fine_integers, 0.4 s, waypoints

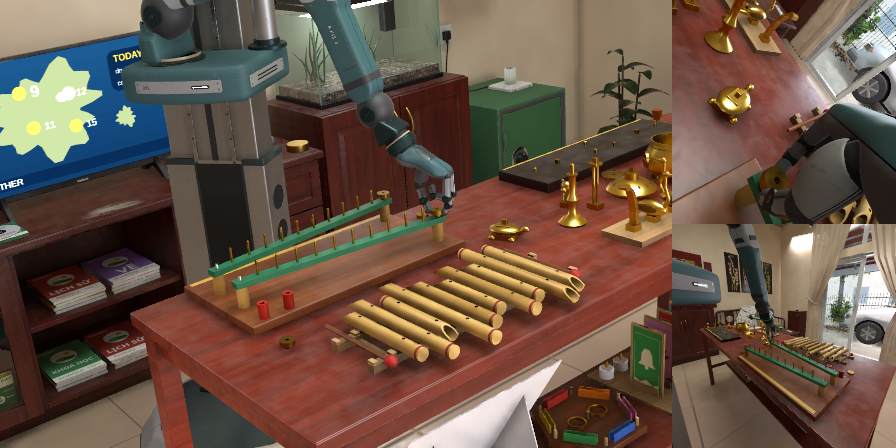R 135 595 872, 0 0 -100, 15 99 0, 10, tips 16 29 124, 15 65 125, 7 44 70. Base. Camera 1891 1069 1551, -87 -34 -36, -33 94 -10
13529,59542,87246,-2409,-31301,11,1003,1558,2942,12395,1505,6506,12514,656,4384,7017,0,0,0

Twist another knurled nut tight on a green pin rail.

13515,59502,87341,-2356,-31267,-6,1791,949,2442,12397,2167,6965,12526,652,4381,7025,-11,0,4
